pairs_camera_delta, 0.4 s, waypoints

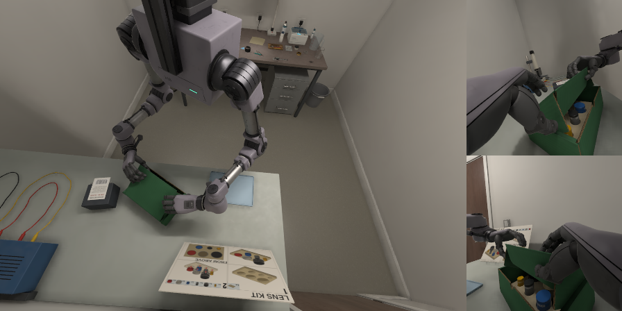R -427 88 835, 68 70 22, -10 39 -91, 27, tips 16 28 123, 22 68 125, 5 73 125, -14 79 122, -36 86 110. L -272 199 789, -67 13 73, 74 8 67, 64, tips 15 -7 124, 24 -86 126, 5 -86 125, -14 -86 122, -36 -86 109. Base. Camera 938, 7 -51 -86

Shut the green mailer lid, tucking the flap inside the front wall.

R: position x=+3 y=+4 z=+19 rotation rx=-6.4 ry=-3.5 rz=+1.7 grip=+5 thumb thumb_x=+0 thumb_y=-6 thumb_z=+2 index index_x=+0 index_y=+2 index_z=+0 middle middle_x=+0 middle_y=-3 middle_z=+0 ring ring_x=+0 ring_y=-1 ring_z=+0 little little_x=+0 little_y=+1 little_z=+0 | L: position x=+14 y=+8 z=-10 rotation rx=-0.1 ry=+0.0 rz=-0.1 grip=-1 thumb thumb_x=+0 thumb_y=+0 thumb_z=+0 index index_x=+0 index_y=+0 index_z=-1 middle middle_x=+0 middle_y=+0 middle_z=+0 ring ring_x=+0 ring_y=+1 ring_z=+0 little little_x=+0 little_y=+0 little_z=+0 | base forward=+0 left=+0 turn_left=+0.0
